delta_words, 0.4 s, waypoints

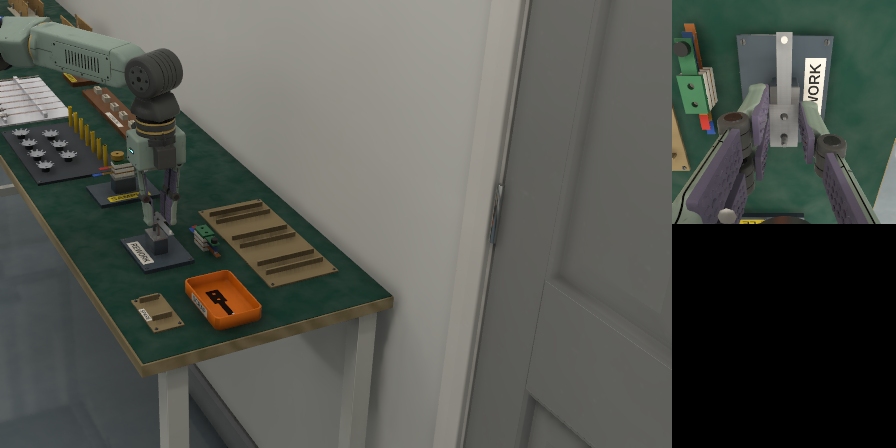R -255 782 1494, 0 100 0, -86 0 -51, 21. Camera 867, 3 47 88, 100 -6 0

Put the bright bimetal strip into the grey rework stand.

R down 10 close 8
